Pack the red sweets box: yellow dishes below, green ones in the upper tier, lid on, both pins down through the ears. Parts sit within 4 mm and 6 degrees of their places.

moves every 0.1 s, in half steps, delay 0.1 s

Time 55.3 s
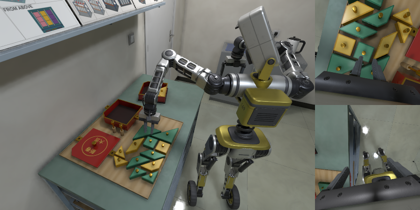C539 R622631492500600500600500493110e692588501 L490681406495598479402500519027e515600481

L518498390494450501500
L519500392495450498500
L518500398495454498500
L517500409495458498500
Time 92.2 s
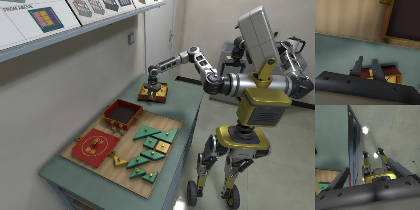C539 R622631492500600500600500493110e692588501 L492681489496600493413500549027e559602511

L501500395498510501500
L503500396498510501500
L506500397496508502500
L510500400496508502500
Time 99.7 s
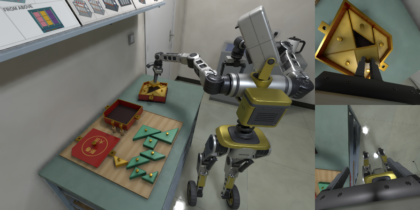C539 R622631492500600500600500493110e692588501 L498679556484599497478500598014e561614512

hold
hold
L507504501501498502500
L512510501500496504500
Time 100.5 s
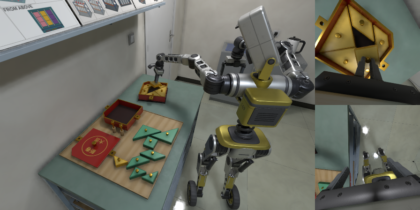C539 R622631492500600500600500493110e692588501 L499682556482598496476499597014e564615513

L500532500
L500538500
L500538500
L498530501
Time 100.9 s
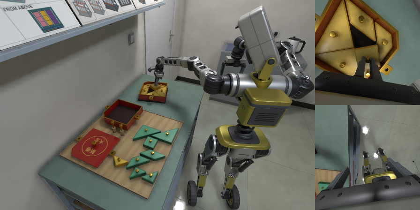C539 R622631492500600500600500493110e692588501 L499690556482598496477499597014e563620512

L500524500
L500518500
L500510500
hold
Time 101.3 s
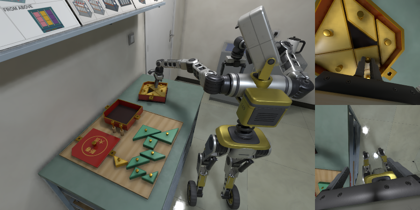C539 R622631492500600500600500493110e692588501 L499693556482598496476500597015e562622512

hold
L500500500
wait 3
L500500500500500500510
L500500500500500500506
hold
hold
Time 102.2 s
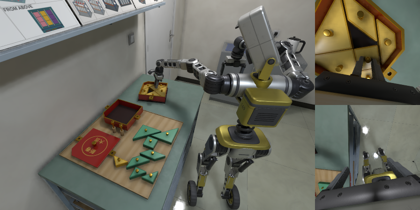C539 R622631492500600500600500493110e692588501 L499693556482598496476500597021e562622512

L500494500
L501482502
L501468502
L500458500
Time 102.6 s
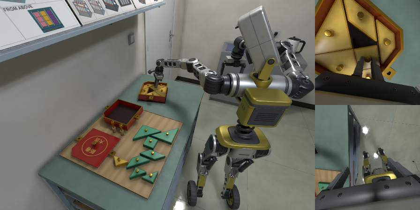C539 R622631492500600500600500493110e692588501 L499691556482598496476499597021e563620512

L497456490
L491464471500502500500
L484476445499504498504
L477486419501504497500
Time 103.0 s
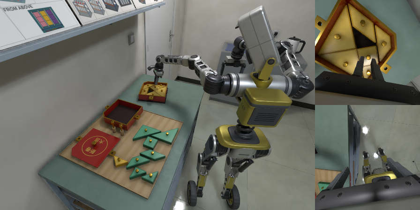C539 R622631492500600500600500493110e692588501 L498683552483598497477499597023e566614513

L472494401501504497500
L470498393501504497500
L470500393498504496503
L470502393498504496500
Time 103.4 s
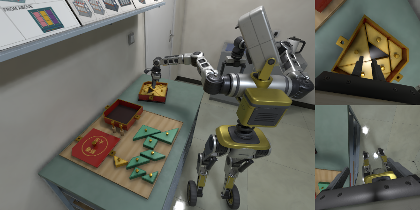C539 R622631492500600500600500493110e692588501 L492681531485599498480499598028e568609513

L470500393501506497500
L469500392501506497500
L470500393
L470500393498504496500
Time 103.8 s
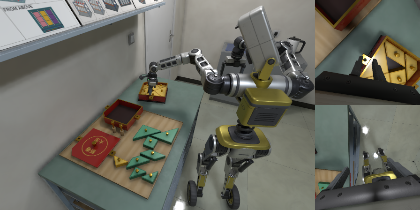C539 R622631492500600500600500493110e692588501 L486681508487599499484499599028e561605512

L470500393498506496500e443480483
L469500392500506496500e436480478
L472500393501504497500
L470500393499504498500
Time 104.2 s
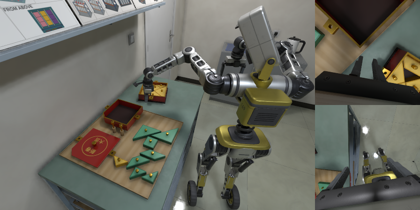C539 R622631492500600500600500493110e692588501 L480681485489599499488499599028e547601507

L470500393499506498500
L470500393500506496500
L470500393
L470500393499504498500
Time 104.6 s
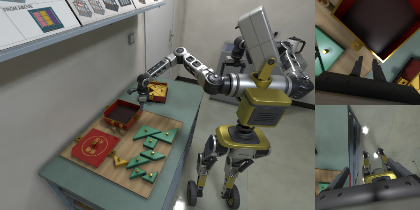C539 R622631492500600500600500493110e692588501 L473681462492600500491499600028e532601499

L470500393499506498500
L470500393501506497500
L470500393501504497500
L470500393498504496500
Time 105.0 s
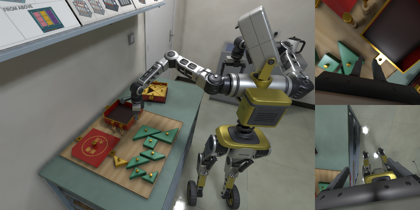C539 R622631492500600500600500493110e692588501 L467681439494600500495499600028e517603485

L470500393498504496500
L470500393499506498500
L470500393501506497500
L470500393501504497500
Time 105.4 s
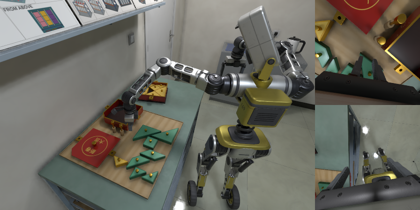C539 R622631492500600500600500493110e692588501 L461681416496600500499500600028e506608467

L470500393499504498500
L470500393499504498500
L471498395499504498500
L474500405499504498500
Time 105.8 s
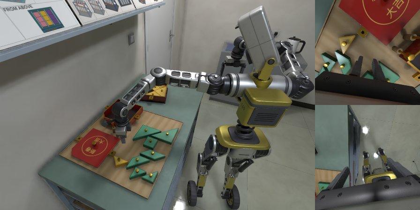C539 R622631492500600500600500493110e692588501 L454681394499600500502500600028e501614444

L480500425500504500500
L485500451
L490500473
L494500489
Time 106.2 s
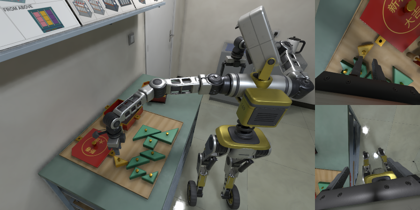C539 R622631492500600500600500493110e692588501 L451681380500600500504500600028e501617430

L498500496500500500500
L500500500
hold
L503504501
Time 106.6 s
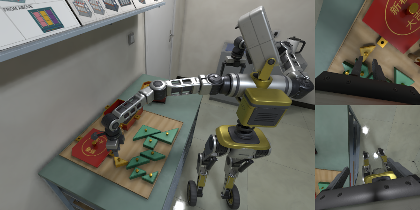C539 R622631492500600500600500493110e692588501 L450681379500600500504500600028e501617429

L504518500
L505532497
L506542494
L505544497
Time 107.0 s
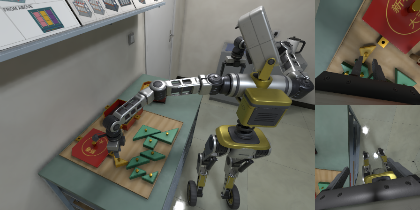C539 R622631492500600500600500493110e692588501 L451686378500600500504500600028e501619428

L502542499
L500536500
L502528499
L500518500
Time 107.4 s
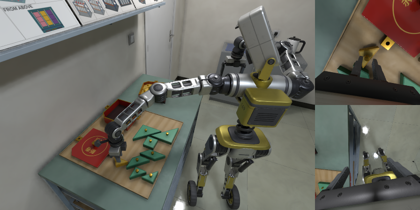C539 R622631492500600500600500493110e692588501 L452695378500600500504500600028e502621426

L500510500
hold
L500500500
L500498500500500500472
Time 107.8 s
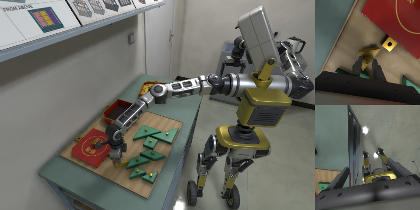C539 R622631492500600500600500493110e692588501 L452696378500600500504500600028e502622426

hold
L500500500
hold
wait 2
L500482500
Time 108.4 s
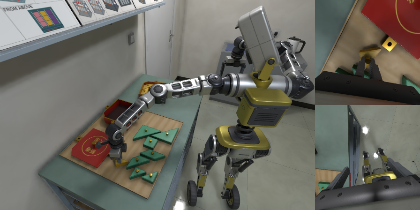C539 R622631492500600500600500493110e692588501 L452696378500600500504500600014e502622426

L500462500
L501438502
L502424508500498500500
L505426531500490500500
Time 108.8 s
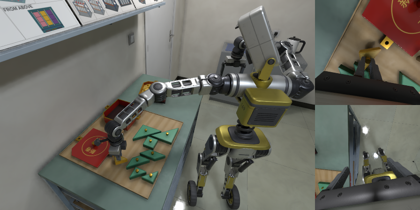C539 R622631492500600500600500493110e692588501 L452687378500600500504500600014e501618430

L512436557500482500500
L518448581499476498500
L521456595499470498500
L523468603502468499500
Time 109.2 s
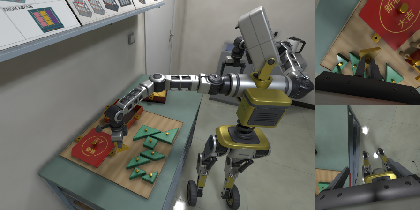C539 R622631492500600500600500493110e692588501 L455674391499600499490500599014e501612450

L524478605502466499500
L525488607501466497500e530488595
L524496608499466498500e539492595
L524500608499466498500e542494587
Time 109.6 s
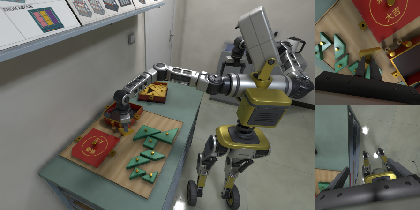C539 R622631492500600500600500493110e692588501 L460669414500600500466500594014e508609471

L524500608502466499500
L525500607502466499500
L525500607500466500500
L524500608500466500500
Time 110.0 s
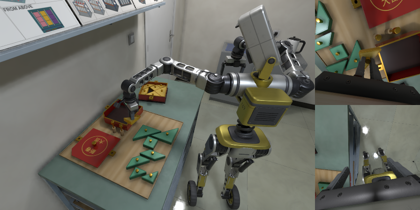C539 R622631492500600500600500493110e692587501 L465670437500600500443500582014e519607488

L524500608500466500500
L524500608501466497500
L524500608501466497500
L523500606500466500500
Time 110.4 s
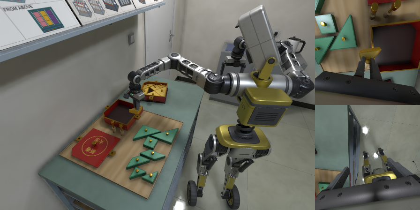C539 R622631492500600500600500493110e692587501 L470670460500600500424500565014e532607500

L524500608501466502500
L524500608502466499500
L524500608502466499500e553510526
L524500605500466500500
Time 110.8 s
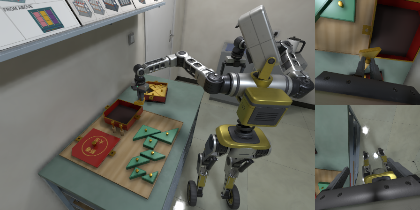C539 R622631492500600500600500493110e692588501 L475670483500600500410500544014e544608507

L525498607500466500500
L524498608500464500500
L523500606500464500500
L523502606502466499500
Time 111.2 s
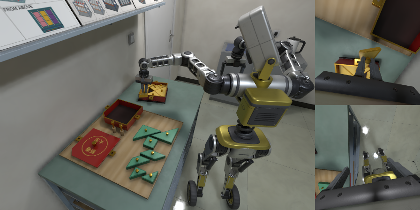C539 R622631492500600500600500493110e692588501 L480670506500600499402500520014e553610510

L524502608503466501500
L525506607501466502500
L524512605500466500500
L522524597502468499500
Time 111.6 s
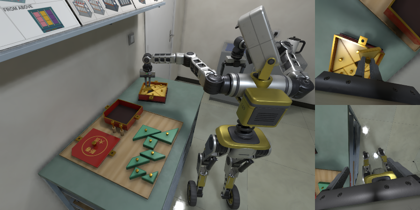C539 R622631492500600500600500493110e692588501 L485671529499600499400499496014e555612511

L518534584502472499500
L512532560502480499500
L505526536503488501500
L502514517503494501500
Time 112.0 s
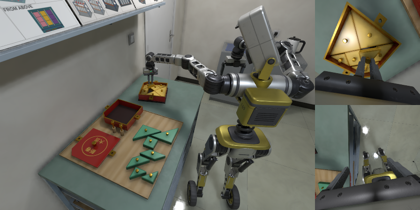C539 R622631492500600500600500493110e692588501 L489677544500600499402500478014e552616510

hold
hold
L499500498
L499502498
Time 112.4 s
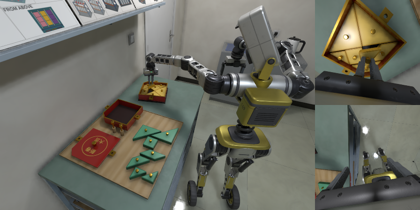C539 R622631492500600500600500493110e692588501 L489678546500600500403500477014e552616510

L494508501
L488514502
L488516502
L494518501
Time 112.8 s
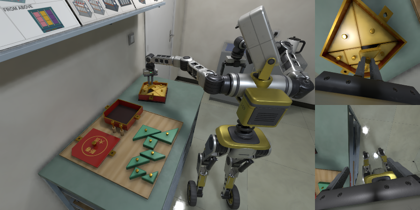C539 R622631492500600500600500493110e692588501 L488680546500600500403500477014e549618509

L500530500
L502544499
L500544500
L500536500
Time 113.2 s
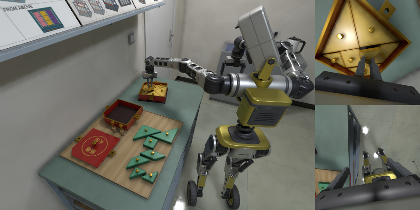C539 R622631492500600500600500493110e692588501 L487687546500600500403500477014e548622508

L502528499
L502522499
L500512500
hold
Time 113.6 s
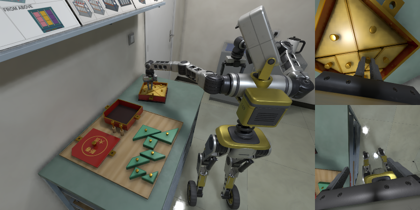C539 R622631492500600500600500493110e692588501 L487693546500600500403500477014e547625507

hold
L500500500
L500500500500500500510
L500500500500500500507
hold
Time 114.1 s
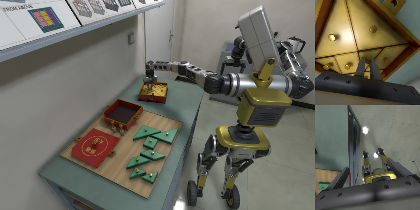C539 R622631492500600500600500493110e692588501 L487693546500600500403500477024e547625507

L500500500
L500498500
L500484500
L500468500
L502458499
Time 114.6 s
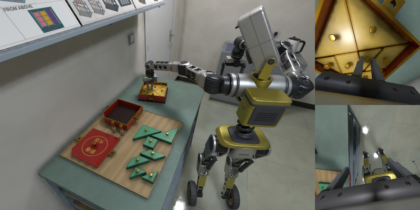C539 R622631492500600500600500493110e692588501 L487691546500600500403500477021e548623508

L502456495500504500503
L507464478500512500500
L511474462498522501506
L517486448498530501500
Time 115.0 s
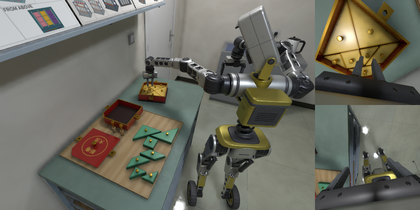C539 R622631492500600500600500493110e692588501 L488683543500600500402500483027e553618510

L520494440499536498500
L520500440499536498500
L519500447500530500500
L513500461498522501500
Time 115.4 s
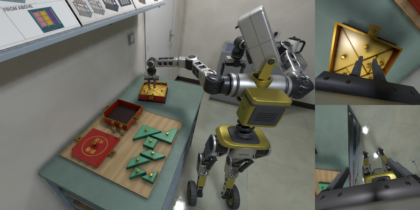C539 R622631492500600500600500493110e692588501 L492682530500600500400500507027e562616512

L507500476498514501500
L503502489
L501502497499502498500
hold
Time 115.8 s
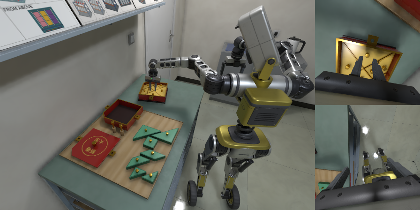C539 R622631492500600500600500493110e692588501 L494682526500600500401500516027e564616513

hold
L500516500
L500532500
L498544501
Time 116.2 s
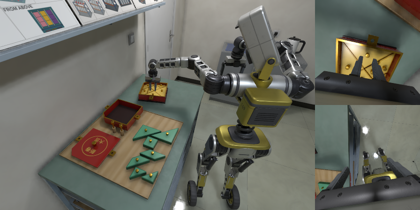C539 R622631492500600500600500493110e692588501 L494684526500600500401500516027e564618513

L499546503
L500538500
L502526499
L500514500
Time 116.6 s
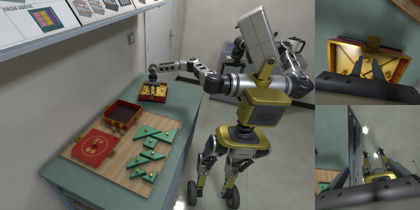C539 R622631492500600500600500493110e692588501 L494692526500600500401500516027e563622512

hold
hold
L500500500500500500473
hold
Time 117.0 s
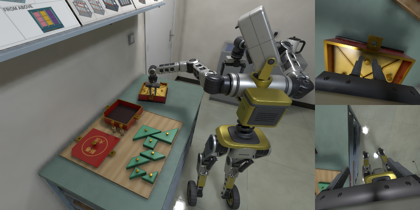C539 R622631492500600500600500493110e692588501 L494694526500600500401500516026e563622512

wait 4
L499498498
L496498497
hold
L499500498
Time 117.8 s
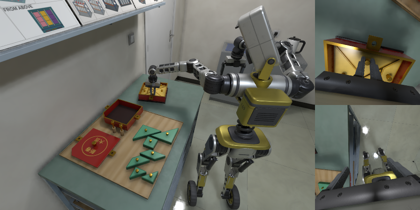C539 R622631492500600500600500493110e692588501 L493694526500600500401500516015e562622512

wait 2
L497498499
L496498502
L496498502
L498500501
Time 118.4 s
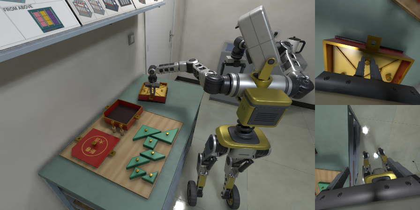C539 R622631492500600500600500493110e692588501 L493694526500600500401500516015e562622512

hold
L501500502
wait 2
L500500500500500500510
L500500500500500500506
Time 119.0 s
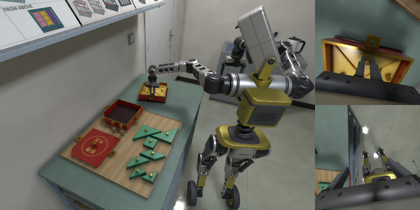C539 R622631492500600500600500493110e692588501 L493694526500600500401500516015e562623512

hold
hold
L500496500
L500484500
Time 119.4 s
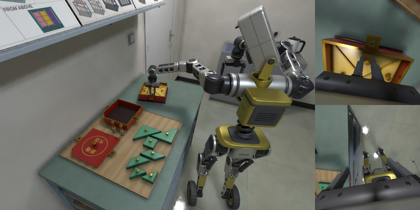C539 R622631492500600500600500493110e692588501 L493694527500600500401500516021e562622512

L500466500
L497448499500498500500
L492438493500492500504
L472438477500474500500
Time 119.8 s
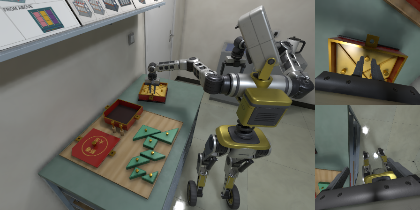C539 R622631492500600500600500493110e692588501 L492685526500600500401500515021e562617512

L451446460500456500500
L433458447500442500500
L425468440500432500503
L420478436500428500500
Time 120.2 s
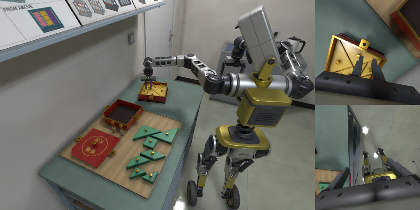C539 R622631492500600500600500493110e692588501 L481675517500600500402500480028e551613510

L420486436500428500500
L420494436500428500500
L421498438500428500500
L426500442501434502500
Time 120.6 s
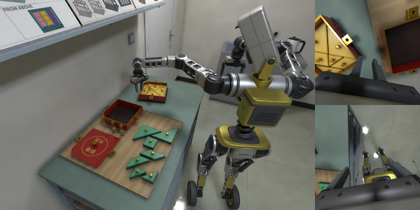C539 R622631492500600500600500493110e692588501 L464672504501600500426500433028e534613501

L437500450501444502500
L456500465500460500500
L474500480500474500500
L489500492
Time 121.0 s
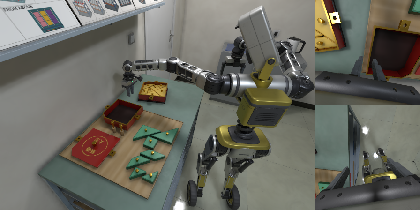C539 R622631492500600500600500493110e692588501 L453672494501600500455500411028e524613493

L496500497
hold
hold
L500512500
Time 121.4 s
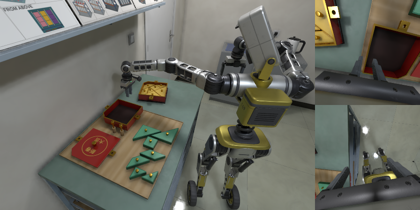C539 R622631492500600500600500493110e692588501 L452672494500600500457500410028e524613493

L500528500
L500550500
L499566498500498500500
L501572497
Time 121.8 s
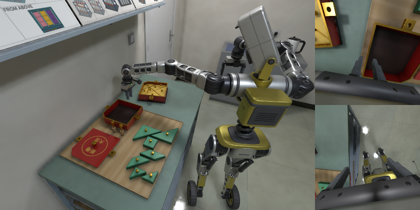C539 R622631492500600500600500493110e692588501 L452682494500600500458500409028e523618492

L501568497
L500556500
L500544500
L500532500
